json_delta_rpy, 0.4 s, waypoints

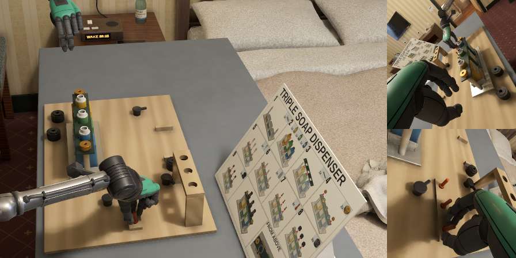R 586 -260 38, 0 0 -100, 50 87 0, 17, tips 15 31 124, 23 64 125, 6 63 125, -10 41 64, -21 39 58. L 472 281 202, 13 -27 -96, -16 94 -28, 20, tips 15 -29 125, 24 -64 125, 6 -64 126, -10 -40 66, -21 -39 59. Base. Camera 483 -1174 902, 20 80 -56, 98 -22 4

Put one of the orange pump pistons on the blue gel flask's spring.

{"right": {"position": {"x": -0.1, "y": -0.3, "z": 0.3}, "rotation": {"roll": 0.0, "pitch": -0.1, "yaw": 0.0}, "grip": 0.13, "thumb": {"thumb_x": 0.1, "thumb_y": 2.7, "thumb_z": 0.0}, "index": {"index_x": 0.0, "index_y": -4.0, "index_z": 0.0}, "middle": {"middle_x": 0.0, "middle_y": -4.0, "middle_z": 0.0}, "ring": {"ring_x": 0.1, "ring_y": -1.0, "ring_z": 2.6}, "little": {"little_x": 0.1, "little_y": -0.1, "little_z": 2.6}}, "left": {"position": {"x": -0.1, "y": 0.0, "z": -0.1}, "thumb": {"thumb_x": 0.1, "thumb_y": 0.2, "thumb_z": 0.0}, "middle": {"middle_x": 0.0, "middle_y": 0.1, "middle_z": 0.0}, "ring": {"ring_x": 0.0, "ring_y": 0.0, "ring_z": 0.2}, "little": {"little_x": -0.5, "little_y": 0.0, "little_z": -0.5}}, "base": {"forward": -0.4, "left": -0.4, "turn_left": -0.1}}
